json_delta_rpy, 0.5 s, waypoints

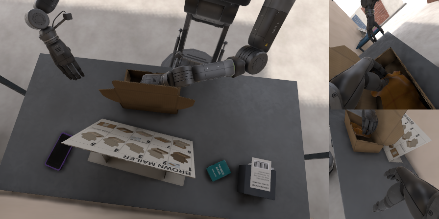R 459 -491 870, 1 2 -100, 62 79 2, 92, tips 15 -7 124, 21 100 125, 4 100 125, -13 101 122, -27 99 105. L 439 -153 841, 3 -18 -98, -21 96 -18, 1, tips 16 -41 123, 21 -57 126, 4 -56 125, -13 -50 122, -28 -52 109. Base. Camera 760 20 1655, -29 -9 -95, -32 95 1

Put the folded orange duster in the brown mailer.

{"right": {"position": {"x": -0.7, "y": 0.7, "z": 0.6}, "rotation": {"roll": 0.1, "pitch": 0.2, "yaw": -0.2}, "grip": 0.95, "thumb": {"thumb_x": 0.1, "thumb_y": 0.6, "thumb_z": -0.1}, "middle": {"middle_x": 0.0, "middle_y": 0.2, "middle_z": 0.0}, "ring": {"ring_x": 0.0, "ring_y": 0.2, "ring_z": 0.0}, "little": {"little_x": -0.7, "little_y": 1.5, "little_z": -0.8}}, "left": {"position": {"x": 9.5, "y": -42.8, "z": -29.3}, "rotation": {"roll": -3.9, "pitch": -1.1, "yaw": 0.3}, "grip": 0.00, "thumb": {"thumb_x": 1.1, "thumb_y": -11.1, "thumb_z": -4.1}, "index": {"index_x": -0.3, "index_y": 8.6, "index_z": -3.2}, "middle": {"middle_x": 0.5, "middle_y": 3.2, "middle_z": -1.1}, "ring": {"ring_x": 0.1, "ring_y": -1.1, "ring_z": -0.2}, "little": {"little_x": 0.3, "little_y": -1.6, "little_z": 0.0}}, "base": {"forward": 0.0, "left": 0.1, "turn_left": 0.0}}
